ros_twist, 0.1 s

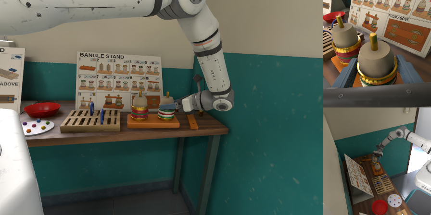R 647 202 86, -31 90 -31, 95 32 -1, 67. Base. Camera 164 -290 302, 64 70 -32, 75 -66 7

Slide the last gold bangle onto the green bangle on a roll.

twist: {linear: {x: 0.000, y: 0.000, z: 0.000}, angular: {x: 0.00, y: 0.00, z: 0.00}}
gripper: {position: 0.063}
cmd_vel: {linear: {x: 0.000, y: 0.000}, angular: {z: 0.00}}
